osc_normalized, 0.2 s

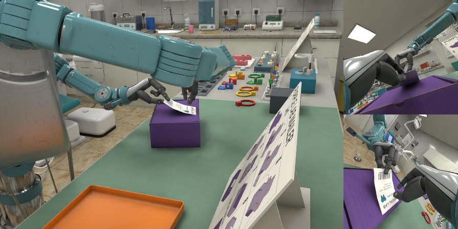R 535 -141 968, 6 33 -94, 16 93 34, 4, tips 15 33 124, 16 60 125, 6 44 74. L 476 -100 968, 45 -78 -44, -49 20 -85, 0, tips 16 -40 123, 17 -51 125, 6 -45 63. Base. Camera -139 -961 1300, 56 76 -34, 79 -61 -5

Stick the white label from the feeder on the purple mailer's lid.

[-0.021, 0.020, -0.069, 0.000, 0.000, 0.000, 0.92, 0.000, 0.000, 0.000, 0.000, 0.000, 0.000, 0.000, 0.000, 0.000, -0.022, 0.019, -0.056, 0.000, 0.000, 0.000, 1.00, 0.000, 0.000, 0.000, 0.000, 0.000, 0.000, 0.000, 0.000, 0.000, 0.000, 0.000, 0.000]
